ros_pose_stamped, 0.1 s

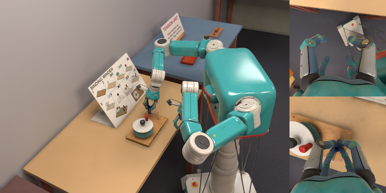R 448 -117 89, 28 5 -96, -86 -44 -27, 14, tips 0 -14 123, 12 0 123, 0 13 123, -14 0 123. L 292 170 209, 8 -3 -100, 30 -95 5, 69, tips 0 41 123, 41 0 123, 0 -41 123, -41 0 123. Base. Camera 481 1189 1216, -1 -78 -62, -100 7 -7
right_pose: {position: {x: 0.4484, y: -0.1167, z: 0.0891}, orientation: {x: -0.842, y: 0.520, z: -0.105, w: 0.097}}
right_gripper: {position: 0.0135}
right_thumb: {thumb_x: 0.0000, thumb_y: -0.0142, thumb_z: 0.1230}
right_index: {index_x: 0.0123, index_y: 0.0000, index_z: 0.1229}
right_middle: {middle_x: 0.0000, middle_y: 0.0128, middle_z: 0.1235}
right_ring: {ring_x: -0.0138, ring_y: 0.0000, ring_z: 0.1230}
left_pose: {position: {x: 0.2918, y: 0.1698, z: 0.2091}, orientation: {x: 0.988, y: 0.151, z: 0.035, w: 0.022}}
left_gripper: {position: 0.0694}
left_thumb: {thumb_x: 0.0000, thumb_y: 0.0414, thumb_z: 0.1234}
left_index: {index_x: 0.0412, index_y: 0.0000, index_z: 0.1229}
left_middle: {middle_x: 0.0000, middle_y: -0.0414, middle_z: 0.1231}
left_ring: {ring_x: -0.0410, ring_y: 0.0000, ring_z: 0.1232}
base: {forward: 0.0000, left: 0.0000, turn_left: 0.000}

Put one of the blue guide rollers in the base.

right_pose: {position: {x: 0.4489, y: -0.1157, z: 0.0697}, orientation: {x: -0.842, y: 0.520, z: -0.105, w: 0.097}}
right_gripper: {position: 0.0000}
right_thumb: {thumb_x: 0.0000, thumb_y: -0.0069, thumb_z: 0.1196}
right_index: {index_x: 0.0034, index_y: 0.0000, index_z: 0.1182}
right_middle: {middle_x: -0.0010, middle_y: 0.0008, middle_z: 0.1175}
right_ring: {ring_x: -0.0037, ring_y: 0.0000, ring_z: 0.1179}
left_pose: {position: {x: 0.2919, y: 0.1699, z: 0.2091}, orientation: {x: 0.988, y: 0.151, z: 0.035, w: 0.022}}
left_gripper: {position: 0.0700}
left_thumb: {thumb_x: 0.0000, thumb_y: 0.0416, thumb_z: 0.1235}
left_middle: {middle_x: 0.0000, middle_y: -0.0417, middle_z: 0.1232}
left_ring: {ring_x: -0.0413, ring_y: 0.0000, ring_z: 0.1232}
